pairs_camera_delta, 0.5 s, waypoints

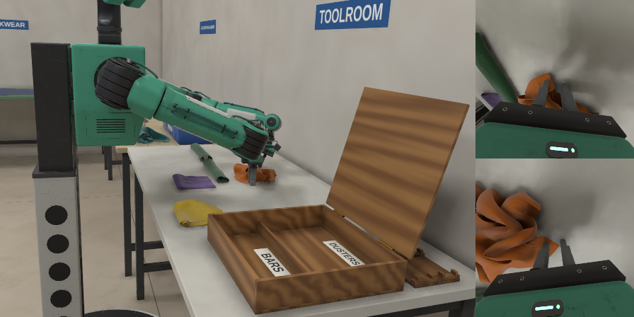R 55 89 1778, -4 96 28, 17 28 -94, 23. L 69 40 1944, -38 92 7, 92 39 -8, 26. Base. Camera 1378, 4 -97 -24

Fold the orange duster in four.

R: position x=-1 y=+1 z=+6 rotation rx=-0.3 ry=+0.0 rz=-0.3 grip=-10 | L: position x=-5 y=-2 z=+0 rotation rx=+0.4 ry=-0.5 rz=+2.9 grip=-11
